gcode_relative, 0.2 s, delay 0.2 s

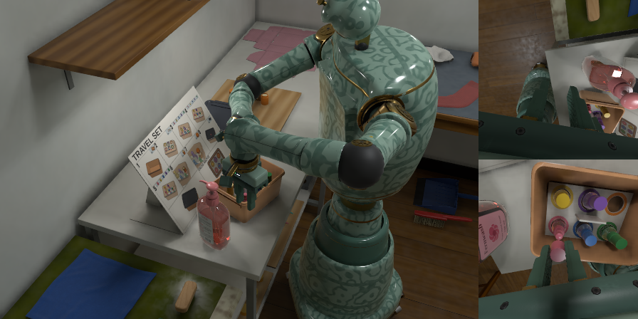R 406 71 923, -1 0 -100, -48 -88 0, 20. L 433 277 1036, -1 0 -100, 62 -78 -1, 28. Base. Camera 556 1162 1898, -10 -77 -63, -99 14 -2

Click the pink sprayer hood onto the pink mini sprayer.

T1 G91 G1 X-1.3 Y-0.6 Z-16.9 A0.0 B0.0 C0.0 S0.0
